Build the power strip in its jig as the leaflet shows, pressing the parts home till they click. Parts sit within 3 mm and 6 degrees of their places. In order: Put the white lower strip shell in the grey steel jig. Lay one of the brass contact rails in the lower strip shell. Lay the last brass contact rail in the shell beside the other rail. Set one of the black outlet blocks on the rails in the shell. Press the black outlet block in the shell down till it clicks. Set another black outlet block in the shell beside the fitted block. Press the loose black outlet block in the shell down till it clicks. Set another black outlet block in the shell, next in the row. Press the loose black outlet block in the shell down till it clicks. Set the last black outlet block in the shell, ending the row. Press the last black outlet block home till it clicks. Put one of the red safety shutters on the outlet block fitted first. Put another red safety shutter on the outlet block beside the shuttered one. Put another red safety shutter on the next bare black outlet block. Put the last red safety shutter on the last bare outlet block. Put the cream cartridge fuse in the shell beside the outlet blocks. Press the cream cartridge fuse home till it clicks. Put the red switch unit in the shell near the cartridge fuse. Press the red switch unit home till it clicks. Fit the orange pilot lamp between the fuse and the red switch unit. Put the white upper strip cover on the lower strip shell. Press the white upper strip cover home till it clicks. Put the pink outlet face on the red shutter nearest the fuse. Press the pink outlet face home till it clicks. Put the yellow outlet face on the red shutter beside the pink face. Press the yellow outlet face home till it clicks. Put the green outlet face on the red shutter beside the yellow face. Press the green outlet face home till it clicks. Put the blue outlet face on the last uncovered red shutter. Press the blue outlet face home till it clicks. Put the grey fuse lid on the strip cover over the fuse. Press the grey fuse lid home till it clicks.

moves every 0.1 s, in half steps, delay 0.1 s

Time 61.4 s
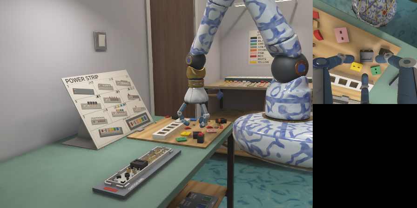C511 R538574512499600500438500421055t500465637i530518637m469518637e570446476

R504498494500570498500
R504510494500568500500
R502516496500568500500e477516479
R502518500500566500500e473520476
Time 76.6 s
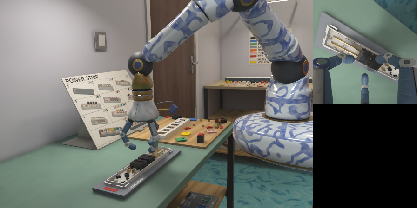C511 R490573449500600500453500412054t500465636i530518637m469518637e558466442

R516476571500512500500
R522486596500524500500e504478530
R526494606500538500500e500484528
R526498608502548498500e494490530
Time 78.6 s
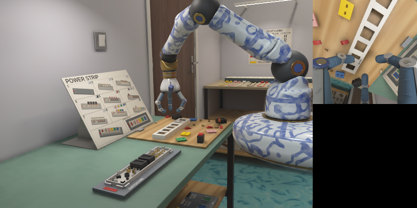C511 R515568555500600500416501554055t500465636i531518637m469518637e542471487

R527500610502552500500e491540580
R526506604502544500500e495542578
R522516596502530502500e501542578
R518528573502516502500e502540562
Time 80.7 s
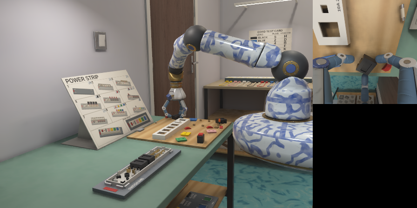C511 R524584589500600500446500584055t500465636i531518637m469518637e540491516

Rt500505496i496497496m504498496
Ri496497496m504498496
Ri496498498m504498498
Ri496498499m504498499
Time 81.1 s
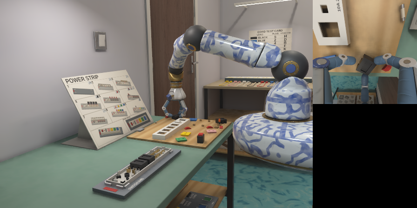C511 R524584589500600500446500584046t500469633i527515633m473516633e540491516

Rt500501500i499500500m499500500
Rt500502500
Rt500502500i500501500m499501500
Rt500504500
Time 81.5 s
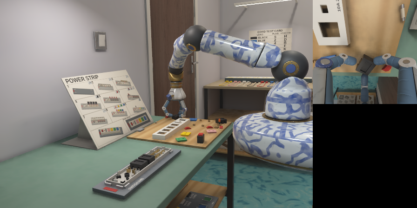C511 R524584589500600500446500584045t500471633i526515633m472516633e540491516

Rt500506500
hold
Rt500504500
hold
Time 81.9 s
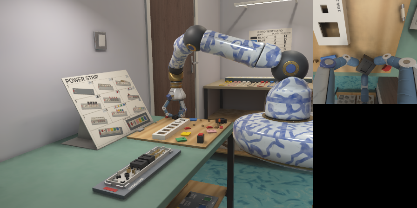C511 R524584589500600500446500584042t500477632i527515633m472516633e540491516

Rt500502500
hold
Rt500501500
Rt500501500
hold
Rt500498500
Ri497498499m503498499
Rt500501498i494496497m506497497
Rt500503497i492495496m508496496
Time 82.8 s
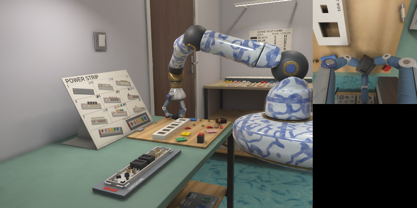C511 R524584589500600500446500584040t500478632i526515633m473515633e540491516

hold
Rt500502499
hold
Ri493498497
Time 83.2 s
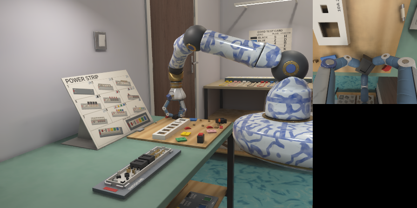C511 R524584589500600500446500584037t500479631i525513632m473514632e540491516

R500498500
R500488500
R500474500
R502460500
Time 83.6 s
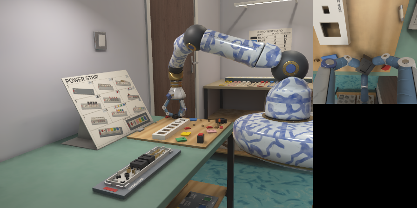C511 R524582589500600500446500584037t500479631i525513632m473514632e540491516

R502454500i492499497
R500456500
R498466500e502490494
R500480500e498498496
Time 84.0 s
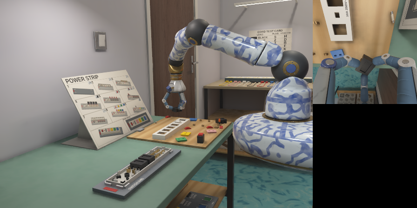C511 R524574589499600500446500584037t500479631i525513632m473514632e541486514

hold
hold
hold
hold
R497494484
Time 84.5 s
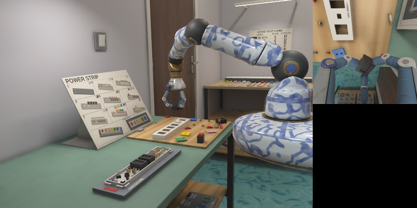C511 R524572589500600500446500584037t500479631i525513632m473514632e541486514

R492488463m508498498
R486488435500490500500
R481492411500478500500m508498497
R478496394498462500500e499460418
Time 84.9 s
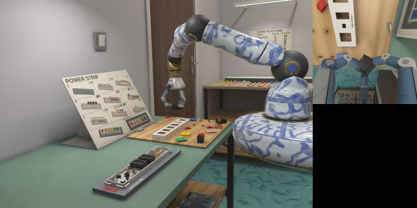C511 R522570582499600500444500583037t500479631i525513632m473514632e540482507

R477498388498448500500e505462418
R477500390498440498500e511462423
R477500388498438498500t500501500e518460427
R477500388498440498500m509499497e522462431
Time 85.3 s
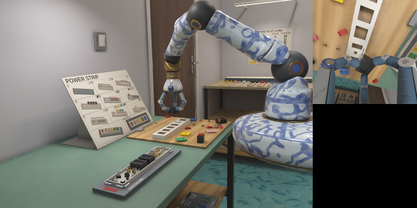C511 R518570559499600500419500559037t500479631i525513632m473514632e542473490

R477500388498440498500e524466435
R477498390498440498500e526470437
R477498390498440500500e528474442
R477500390498442500500e529476448
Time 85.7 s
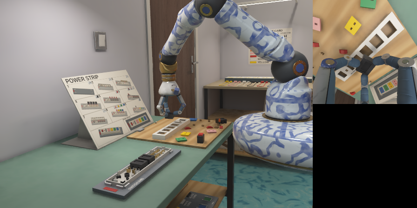C511 R513570536500600500402501518037t500479631i525513632m473514632e547465476

R477500388500440498500e531478452
R477500390500440498500e529482454
R477498390498442500500e527486458
R477500390498442500500
